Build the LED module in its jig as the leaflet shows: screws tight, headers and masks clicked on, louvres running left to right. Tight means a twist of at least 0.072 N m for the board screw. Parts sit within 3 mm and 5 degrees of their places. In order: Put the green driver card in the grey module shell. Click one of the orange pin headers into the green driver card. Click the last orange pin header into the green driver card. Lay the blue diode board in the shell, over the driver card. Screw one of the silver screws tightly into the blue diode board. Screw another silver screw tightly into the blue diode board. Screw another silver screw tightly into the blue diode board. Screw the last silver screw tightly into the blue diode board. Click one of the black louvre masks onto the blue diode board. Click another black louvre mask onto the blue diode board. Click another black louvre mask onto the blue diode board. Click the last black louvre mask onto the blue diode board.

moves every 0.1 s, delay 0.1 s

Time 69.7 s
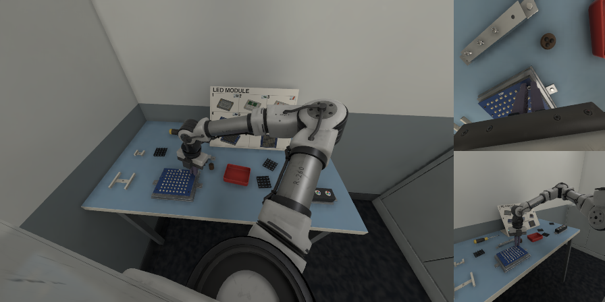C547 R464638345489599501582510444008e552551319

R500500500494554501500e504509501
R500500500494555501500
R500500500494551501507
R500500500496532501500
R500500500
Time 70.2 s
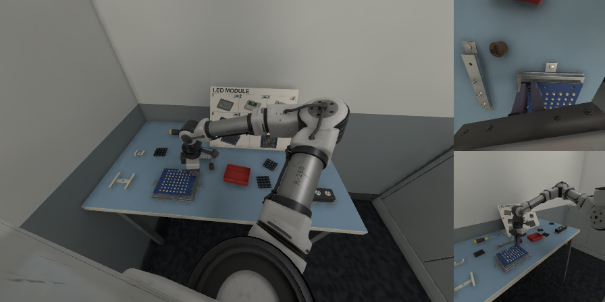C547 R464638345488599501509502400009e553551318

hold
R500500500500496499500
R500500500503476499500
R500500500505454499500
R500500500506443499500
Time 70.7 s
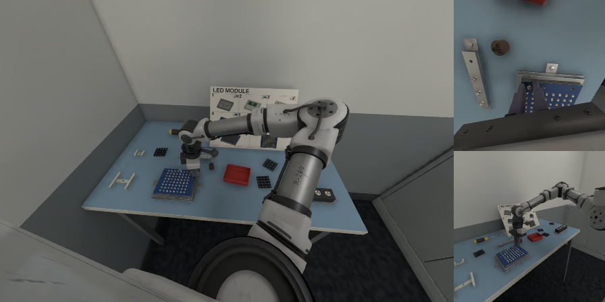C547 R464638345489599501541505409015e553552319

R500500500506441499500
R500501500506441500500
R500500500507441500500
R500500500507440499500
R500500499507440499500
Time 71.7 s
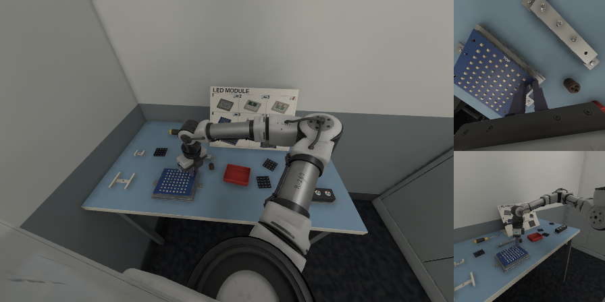C547 R464638345489599501547505588015e556563320

R500500500506441499500
R500500500506441499500
R500500500506441499500
R500500500506441500500
R500500500506441500500
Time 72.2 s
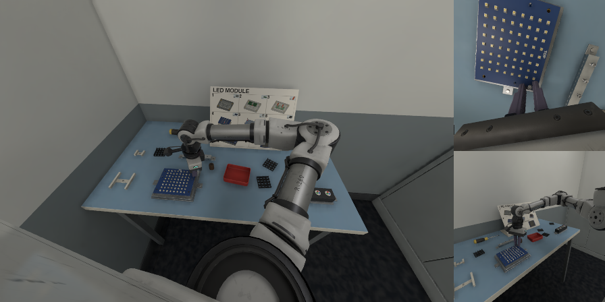C547 R464638345489599501443493582015e556567320

R500500500507441499500
R500500500507441499500
R500500500506441499500
R500500500506441499500
R500500500507441500500
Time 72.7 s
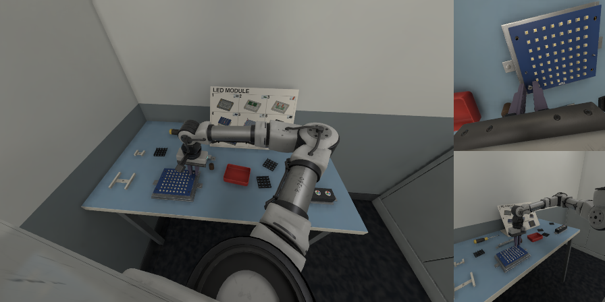C547 R464638345489599501402489486015e557569320

R500500500507441500497
R500500500506441499500
R500501500506444499500
R500501500504465499500
R500500500502487499497
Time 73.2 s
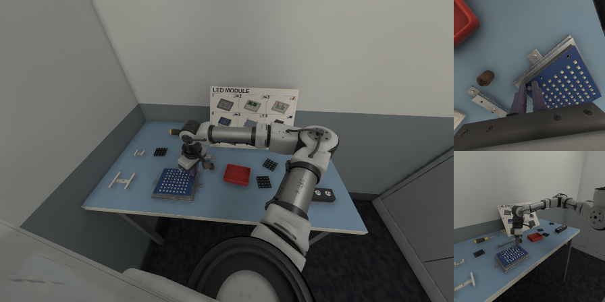C547 R464638345488599501455496411012e558571320

R500500500500498500500
R500500500500500500497
hold
hold
R500500500497525500500
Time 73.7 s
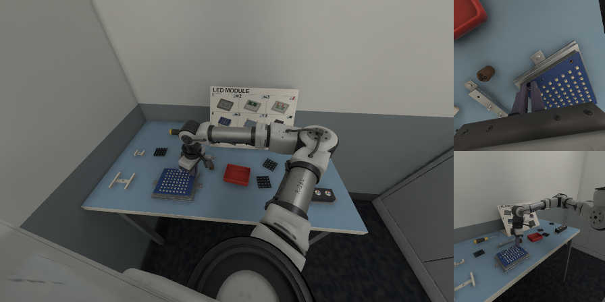C547 R464638345489599501457496410008e557571320

R500500500494550501500
R500500500493559501500
R500500500493559501500e500499500
R500500500493559501500
R500500500494559501500
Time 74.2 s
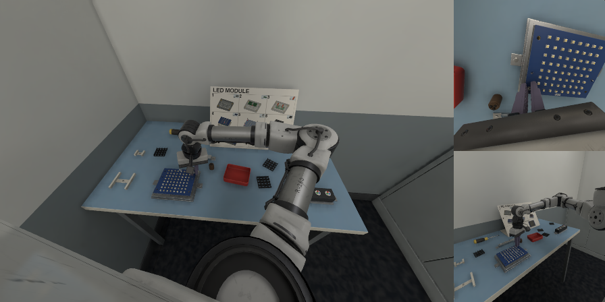C547 R464638345489599501401489490008e557570320

R500500500494560501500
R500500500493560501500
R500500500493559501500
R501500500493559501500
R501500500493560501500
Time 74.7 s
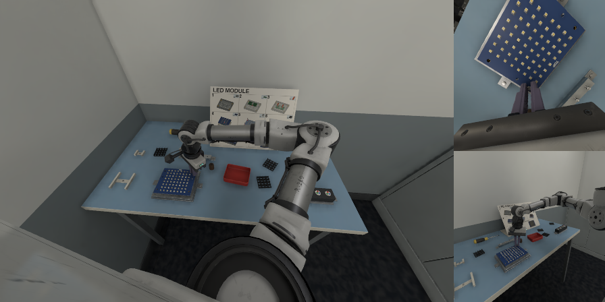C547 R464638345489599501447493584008e557567320

R501500500493560500500
R501500499493559500500
R501500499493559500500
R501500499493559500500
R501500499493559500500
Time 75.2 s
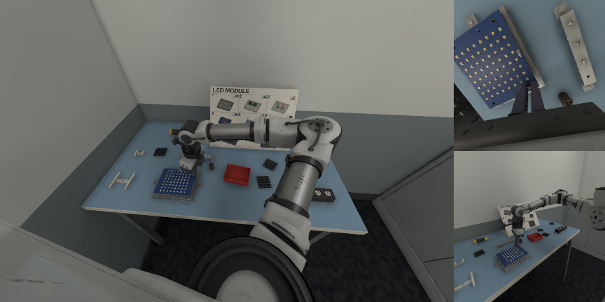C547 R464638345489599501552505585008e556563320

R501500499493560501500
R501500499493560501500
R501499499493559500500e497494500
R500499499493559500500
R500499499493559501500
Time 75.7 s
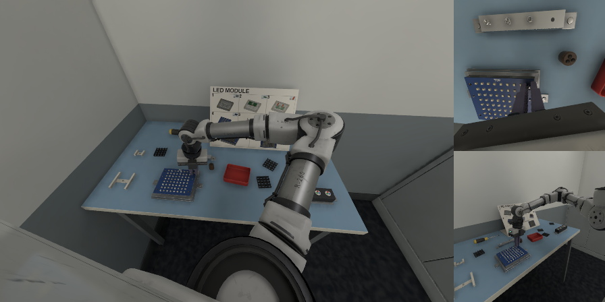C547 R464638345489599501599511491008e555559319

R500499499493559501500
R500500499493559501500
R499500499493559501500
R499499499493560501500
R499499499494556501507
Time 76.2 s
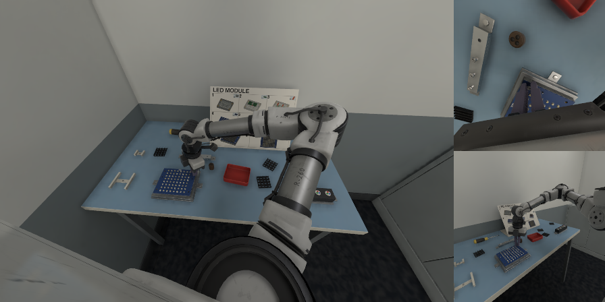C547 R464638345488599501536505407008e553552319

R500499500496535500500
hold
R499500500
hold
R500500500
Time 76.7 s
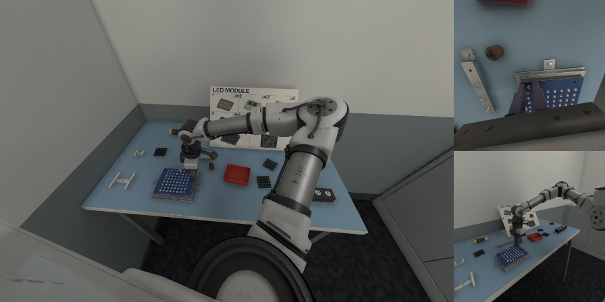C547 R464638345489599501506502400015e552550319

R501500500500496500500
R501500500503476500500
R500500500505454500500
R500500500506443499500
R500500500507440499500
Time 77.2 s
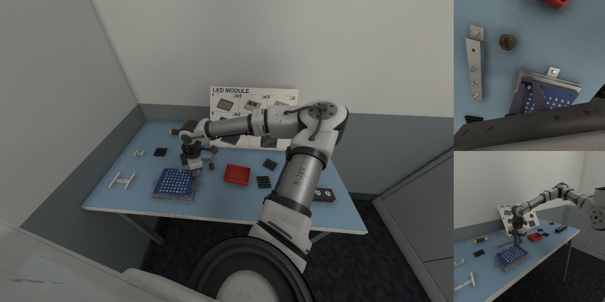C547 R464638345489599500559507419015e553554319

R500500500507440499500
R500500500507440499500
R500500500507440499500
R500501500506441499500
R500501500506441499500
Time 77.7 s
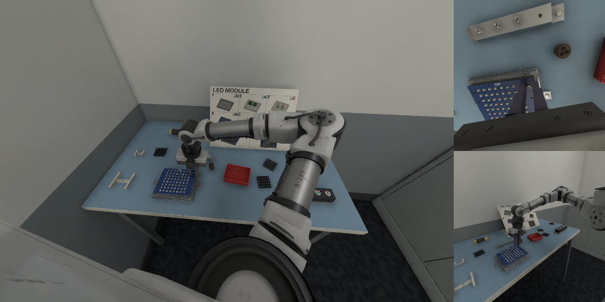C547 R464638345489599501598511518015e555559320

R500500500506440499500e503512501
R500500500507440499500
R500500500507441500500
R500500500506441499500
R500500500506440499500
